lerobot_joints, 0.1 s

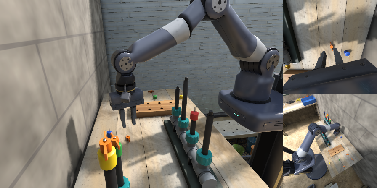R joints -14 59 53 1 68 87, 640 143 81, -1 1 -100, 96 29 0, 27. Torso joints 514. Base. Camera 628 636 401, -7 -92 -39, -99 10 -4
{"j1.pos": -13.6, "j2.pos": 59.1, "j3.pos": 53.4, "j4.pos": 0.6, "j5.pos": 67.6, "j6.pos": 86.5, "grip.pos": 24, "t1.pos": 513.7, "forward.pos": 0.0, "left.pos": 0.0, "turn_left.pos": 0.0}

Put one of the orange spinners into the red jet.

{"j1.pos": -13.1, "j2.pos": 62.0, "j3.pos": 52.8, "j4.pos": 0.4, "j5.pos": 64.9, "j6.pos": 89.0, "grip.pos": 24, "t1.pos": 513.8, "forward.pos": 0.0, "left.pos": 0.0, "turn_left.pos": 0.0}
